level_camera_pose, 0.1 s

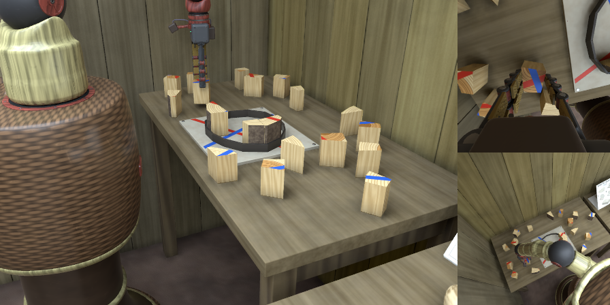R -94 400 1346, 0 100 0, 16 0 -99, 45. Base. Camera 497, -1 44 90, 100 1 0
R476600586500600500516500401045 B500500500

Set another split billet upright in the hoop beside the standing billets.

R478590583500600499519499402040
